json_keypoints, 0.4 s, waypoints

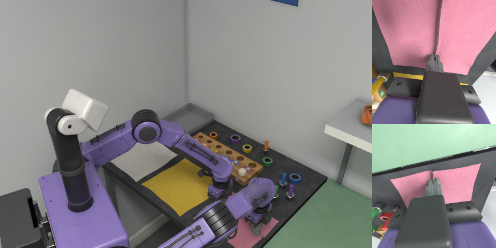R 624 -68 16, 0 -1 -100, -95 -30 0, 2. L 569 102 14, 0 0 -100, -95 -31 0, 2. Base. Camera -20 -801 1159, 36 74 -57, 89 -45 -2
{"right": {"points": [623.2, -67.1, 136.5, 634.4, -64.4, 16.5, 613.2, -71.2, 16.5]}, "left": {"points": [569.0, 101.5, 133.7, 558.3, 98.5, 13.7, 579.4, 105.4, 13.7]}, "base": [0.0, 0.0, 0.000]}

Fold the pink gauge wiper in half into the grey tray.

{"right": {"points": [622.8, -67.2, 176.1, 632.8, -64.9, 56.2, 613.7, -70.9, 56.1]}, "left": {"points": [568.7, 101.0, 173.2, 558.7, 98.2, 53.2, 577.7, 104.4, 53.2]}}
